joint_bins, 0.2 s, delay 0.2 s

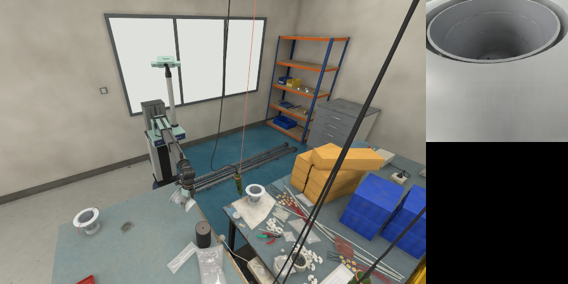R joints 6 94 239 239 -7 -87 -35, 1006 -135 210, 11 -13 -99, -46 87 -17, 84. Torso joints 638. Base. Camera 1782 -399 1174, -73 43 -53, 51 86 0

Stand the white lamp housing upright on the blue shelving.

119 134 120 120 110 121 110 170 128 128 128 128
